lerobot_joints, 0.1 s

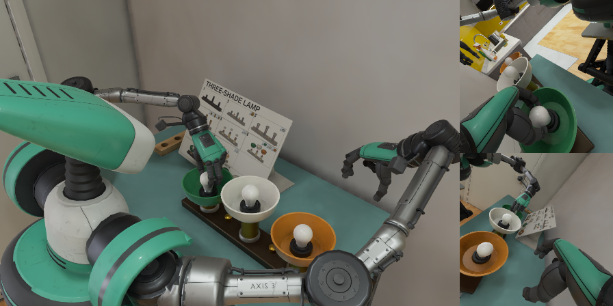R joints 108 57 -73 61 127 -98 -63, 540 -331 274, 2 14 -99, 18 97 14, 70, tips 15 5 124, 23 90 125, 6 89 125, -10 40 66, -21 39 60. L joints 115 52 -100 111 126 -62 -48, 418 69 138, 1 1 -100, 16 99 1, 37, tips 16 -20 124, 24 -72 126, 6 -72 125, -10 -42 56, -22 -41 51. Torso joints 226. Base. Camera -134 -595 823, 57 59 -57, 71 -70 -1
{"right_j1.pos": 107.9, "right_j2.pos": 57.2, "right_j3.pos": -73.1, "right_j4.pos": 61.5, "right_j5.pos": 126.6, "right_j6.pos": -98.0, "right_j7.pos": -63.2, "right_grip.pos": 73, "right_thumb_x.pos": 14.8, "right_thumb_y.pos": 4.7, "right_thumb_z.pos": 124.2, "right_index_x.pos": 23.5, "right_index_y.pos": 89.7, "right_index_z.pos": 124.9, "right_middle_x.pos": 6.0, "right_middle_y.pos": 89.3, "right_middle_z.pos": 125.1, "right_ring_x.pos": -9.6, "right_ring_y.pos": 39.9, "right_ring_z.pos": 66.0, "right_little_x.pos": -21.1, "right_little_y.pos": 38.8, "right_little_z.pos": 59.7, "left_j1.pos": 114.7, "left_j2.pos": 51.5, "left_j3.pos": -100.2, "left_j4.pos": 110.7, "left_j5.pos": 126.2, "left_j6.pos": -62.0, "left_j7.pos": -47.8, "left_grip.pos": 39, "left_thumb_x.pos": 16.1, "left_thumb_y.pos": -19.7, "left_thumb_z.pos": 124.3, "left_index_x.pos": 24.3, "left_index_y.pos": -72.0, "left_index_z.pos": 125.6, "left_middle_x.pos": 6.2, "left_middle_y.pos": -71.6, "left_middle_z.pos": 125.1, "left_ring_x.pos": -10.0, "left_ring_y.pos": -42.1, "left_ring_z.pos": 56.2, "left_little_x.pos": -21.8, "left_little_y.pos": -41.4, "left_little_z.pos": 51.0, "t1.pos": 225.7, "forward.pos": 0.0, "left.pos": 0.0, "turn_left.pos": 0.0}

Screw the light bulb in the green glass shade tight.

{"right_j1.pos": 108.2, "right_j2.pos": 57.2, "right_j3.pos": -73.0, "right_j4.pos": 61.4, "right_j5.pos": 126.6, "right_j6.pos": -98.3, "right_j7.pos": -63.0, "right_grip.pos": 73, "right_thumb_x.pos": 14.9, "right_thumb_y.pos": 4.7, "right_thumb_z.pos": 124.3, "right_index_x.pos": 23.5, "right_index_y.pos": 89.7, "right_index_z.pos": 124.9, "right_middle_x.pos": 6.1, "right_middle_y.pos": 89.2, "right_middle_z.pos": 125.1, "right_ring_x.pos": -9.7, "right_ring_y.pos": 40.0, "right_ring_z.pos": 65.9, "right_little_x.pos": -20.8, "right_little_y.pos": 38.8, "right_little_z.pos": 59.7, "left_j1.pos": 110.2, "left_j2.pos": 41.9, "left_j3.pos": -96.0, "left_j4.pos": 98.2, "left_j5.pos": 133.8, "left_j6.pos": -80.3, "left_j7.pos": -75.5, "left_grip.pos": 23, "left_thumb_x.pos": 17.3, "left_thumb_y.pos": -43.0, "left_thumb_z.pos": 119.1, "left_index_x.pos": 22.9, "left_index_y.pos": -60.8, "left_index_z.pos": 123.3, "left_middle_x.pos": 5.9, "left_middle_y.pos": -60.6, "left_middle_z.pos": 121.7, "left_ring_x.pos": -10.5, "left_ring_y.pos": -41.6, "left_ring_z.pos": 56.4, "left_little_x.pos": -21.0, "left_little_y.pos": -40.6, "left_little_z.pos": 51.8, "t1.pos": 223.7, "forward.pos": 0.1, "left.pos": 0.1, "turn_left.pos": 0.0}
